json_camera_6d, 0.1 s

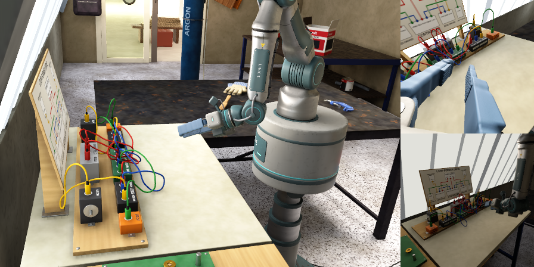R -51 -4 1354, -90 27 33, 37 11 92, 30. Base. Camera 655, 7 -92 -38
{"arm": {"position": [-0.051, -0.004, 1.354], "rotation": [-0.214, -0.956, 0.202, 0.374, 0.111, 0.921], "gripper": 0.030}, "base": [0.000, 0.000, 0.000]}

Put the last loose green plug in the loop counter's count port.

{"done": true}
